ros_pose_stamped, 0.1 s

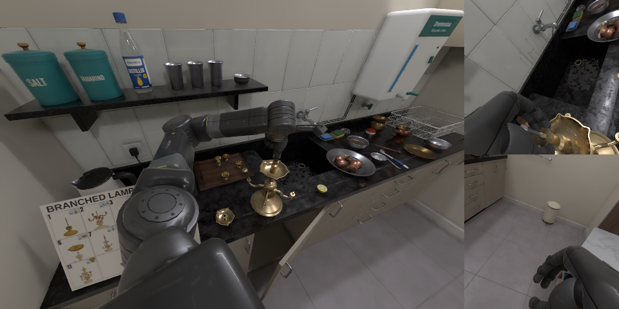R 97 -733 220, 9 32 -94, 96 -27 0, 19, tips 15 30 124, 23 64 125, 7 64 125, -10 40 66, -22 39 59. L 428 366 300, 1 0 -100, -76 -65 0, 19, tips 15 -28 124, 24 -62 125, 6 -63 125, -10 -40 66, -22 -39 60. Base. Head 57 38. Camera 37 70 664, 43 66 -62, 84 -54 0
right_pose: {position: {x: 0.0968, y: -0.7330, z: 0.2205}, orientation: {x: -0.787, y: -0.594, z: -0.135, w: 0.101}}
right_gripper: {position: 0.0193}
right_thumb: {thumb_x: 0.0151, thumb_y: 0.0298, thumb_z: 0.1238}
right_index: {index_x: 0.0232, index_y: 0.0641, index_z: 0.1252}
right_middle: {middle_x: 0.0065, middle_y: 0.0641, middle_z: 0.1255}
right_ring: {ring_x: -0.0101, ring_y: 0.0403, ring_z: 0.0658}
right_little: {little_x: -0.0218, little_y: 0.0394, little_z: 0.0594}
left_pose: {position: {x: 0.4284, y: 0.3657, z: 0.3004}, orientation: {x: 0.909, y: -0.417, z: 0.004, w: 0.000}}
left_gripper: {position: 0.0191}
left_thumb: {thumb_x: 0.0154, thumb_y: -0.0284, thumb_z: 0.1244}
left_index: {index_x: 0.0240, index_y: -0.0623, index_z: 0.1255}
left_middle: {middle_x: 0.0061, middle_y: -0.0627, middle_z: 0.1251}
left_ring: {ring_x: -0.0101, ring_y: -0.0401, ring_z: 0.0660}
left_little: {little_x: -0.0216, little_y: -0.0386, little_z: 0.0595}
base: {forward: 0.0000, left: 0.0000, turn_left: 0.000}
head: {pan: 0.998, tilt: 0.663}

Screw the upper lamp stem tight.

right_pose: {position: {x: 0.0959, y: -0.7324, z: 0.2211}, orientation: {x: -0.787, y: -0.594, z: -0.135, w: 0.101}}
right_thumb: {thumb_x: 0.0152, thumb_y: 0.0298, thumb_z: 0.1238}
right_index: {index_x: 0.0232, index_y: 0.0633, index_z: 0.1253}
right_middle: {middle_x: 0.0063, middle_y: 0.0640, middle_z: 0.1247}
right_ring: {ring_x: -0.0102, ring_y: 0.0403, ring_z: 0.0654}
right_little: {little_x: -0.0216, little_y: 0.0387, little_z: 0.0587}
left_pose: {position: {x: 0.4263, y: 0.3661, z: 0.2997}, orientation: {x: 0.805, y: -0.593, z: 0.000, w: 0.004}}
left_gripper: {position: 0.0020}
left_thumb: {thumb_x: 0.0163, thumb_y: -0.0454, thumb_z: 0.1194}
left_index: {index_x: 0.0220, index_y: -0.0563, index_z: 0.1235}
left_middle: {middle_x: 0.0061, middle_y: -0.0567, middle_z: 0.1221}
left_ring: {ring_x: -0.0101, ring_y: -0.0401, ring_z: 0.0631}
left_little: {little_x: -0.0206, little_y: -0.0396, little_z: 0.0575}
